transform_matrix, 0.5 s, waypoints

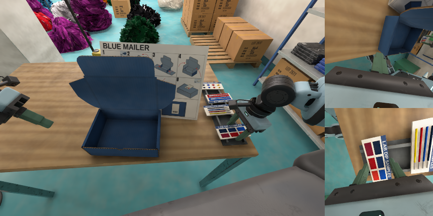R 390 -358 30, 0 14 -99, 100 -8 -1, 58. L 499 285 140, -15 -54 -83, -21 -80 56, 0. Base. Head -13 50. Camera 207 -17 472, 63 -15 -77, -23 -97 0
right matrix: 0.080 0.997 0.002 0.390 0.987 -0.080 0.139 -0.358 0.138 -0.010 -0.990 0.030; gripper: 0.058
left matrix: 0.966 -0.214 -0.147 0.499 -0.259 -0.803 -0.537 0.285 -0.003 0.557 -0.831 0.140; gripper: 0.000
base: 0.000 0.000 0.000
head: -0.228 0.872

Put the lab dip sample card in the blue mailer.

right matrix: 0.080 0.997 0.002 0.390 0.987 -0.080 0.139 -0.354 0.138 -0.010 -0.990 0.058; gripper: 0.049
head: -0.231 0.872
